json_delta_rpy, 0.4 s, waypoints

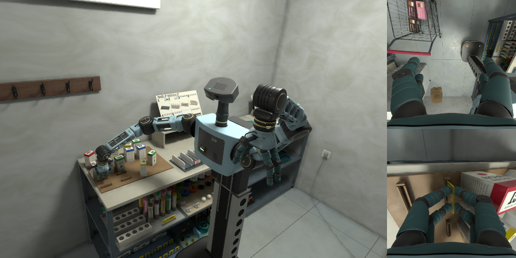R 528 -537 51, 0 -38 -93, 1 -93 38, 0, tips 19 -7 130, 19 9 130, -19 9 130, -19 -7 131. L 342 438 581, 0 0 -100, 0 -100 0, 112, tips 19 66 131, 19 -66 131, -19 -66 131, -19 66 131. Base. Camera 883 789 969, -58 -71 -40, -79 61 6

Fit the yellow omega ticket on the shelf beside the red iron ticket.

{"right": {"position": {"x": 0.0, "y": 0.0, "z": 50.0}, "rotation": {"roll": -0.1, "pitch": 0.0, "yaw": 0.0}, "thumb": {"thumb_x": 0.0, "thumb_y": 6.5, "thumb_z": -2.6}, "index": {"index_x": 0.0, "index_y": -12.3, "index_z": -5.4}, "middle": {"middle_x": 0.0, "middle_y": -12.3, "middle_z": -5.4}, "ring": {"ring_x": 0.0, "ring_y": 13.5, "ring_z": -5.9}}, "left": {"position": {"x": 0.4, "y": 0.2, "z": 0.7}, "rotation": {"roll": -0.1, "pitch": 0.0, "yaw": 0.0}}, "base": {"forward": 0.5, "left": 0.0, "turn_left": 0.0}}
